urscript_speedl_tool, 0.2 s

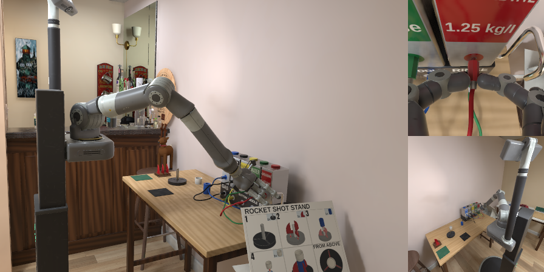R 288 486 1424, 69 68 26, 43 -9 -90, 8, tips 0 -20 158, 30 99 175, 0 12 160, -30 96 176. Base. Camera 622, 1 15 99, 100 -5 0

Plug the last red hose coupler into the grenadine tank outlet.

speedl(in_tool([0.000, 0.001, 0.005, 0.05, 0.61, 0.04]), a=5)
rq_move(255)
set_thumb([0.000, 0.000, 0.000])
set_index([0.000, 0.000, 0.000])
set_middle([0.000, 0.000, 0.000])
set_ring([0.000, 0.000, 0.000])
set_base([0.000, 0.000, 0.00])
